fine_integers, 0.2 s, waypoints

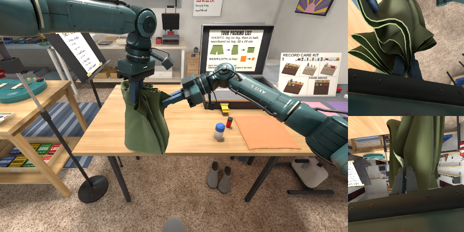R 562 27 1064, -3 90 -44, -99 -8 -10, 5. L 527 121 1097, -7 20 -98, -89 43 15, 8. Base. Head 0 38. Camera 116 0 1347, 79 0 -62, 0 -100 0
56167,2720,106400,-16268,14150,9186,453,52742,12113,109696,-16222,26234,3190,834,0,0,0,2,6627

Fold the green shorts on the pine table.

55921,2457,107156,-16570,14552,8407,597,52800,12362,109764,-17454,25289,1939,409,8,5,0,18,6621
